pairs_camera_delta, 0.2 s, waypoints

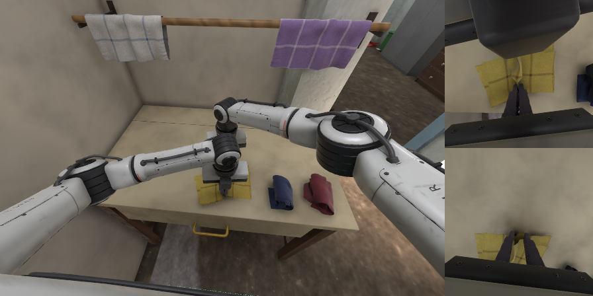R 14 68 668, 0 68 73, 99 -9 8, 27. L 6 153 603, -1 58 81, 100 -4 4, 3. Base. Head 6 49. Camera 1358, 0 -66 -75

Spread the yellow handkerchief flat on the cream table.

R: position x=+1 y=+0 z=+0 rotation rx=-0.1 ry=-0.1 rz=+0.0 | L: position x=+0 y=+0 z=+0 grip=+2 | base forward=+0 left=+0 turn_left=+0.0
